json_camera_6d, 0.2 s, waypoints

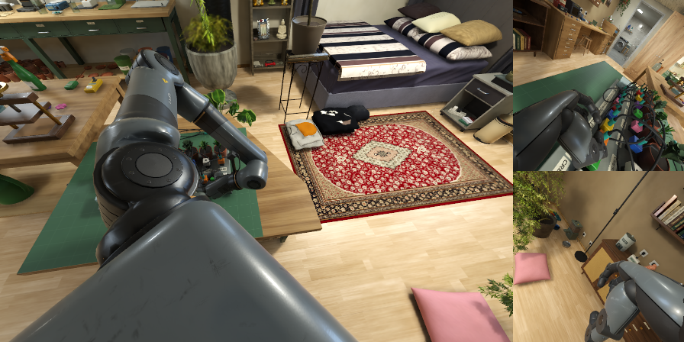R 480 232 231, -1 59 81, 58 66 -48, 28, tips 17 16 108, 27 77 109, 6 44 75, -13 40 67. L -192 28 642, -60 -28 75, 63 -75 22, 6, tips 17 -31 107, 25 -62 109, 6 -44 74, -13 -41 66. Base. Head 43 54. Camera 621, 0 -58 -81
{"right": {"position": [0.480, 0.232, 0.231], "rotation": [0.816, -0.465, 0.344, 0.579, 0.663, -0.475], "gripper": 0.028, "thumb": [0.017, 0.016, 0.108], "index": [0.027, 0.077, 0.109], "middle": [0.006, 0.044, 0.075], "ring": [-0.013, 0.040, 0.067]}, "left": {"position": [-0.192, 0.028, 0.642], "rotation": [-0.498, -0.599, -0.626, 0.626, -0.749, 0.219], "gripper": 0.006, "thumb": [0.017, -0.031, 0.107], "index": [0.025, -0.062, 0.109], "middle": [0.006, -0.044, 0.074], "ring": [-0.013, -0.041, 0.066]}, "base": [0.000, 0.000, 0.000], "head": [0.752, 0.951]}

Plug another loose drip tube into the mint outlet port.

{"right": {"position": [0.480, 0.232, 0.231], "rotation": [0.816, -0.465, 0.344, 0.578, 0.663, -0.475], "gripper": 0.028, "thumb": [0.017, 0.016, 0.108], "index": [0.026, 0.077, 0.108], "middle": [0.006, 0.044, 0.075], "ring": [-0.013, 0.040, 0.067]}, "left": {"position": [-0.192, 0.027, 0.641], "rotation": [-0.499, -0.593, -0.632, 0.619, -0.754, 0.218], "gripper": 0.006, "thumb": [0.017, -0.030, 0.107], "index": [0.025, -0.062, 0.109], "middle": [0.006, -0.044, 0.075], "ring": [-0.013, -0.041, 0.066]}, "base": [0.000, 0.000, 0.000], "head": [0.751, 0.951]}
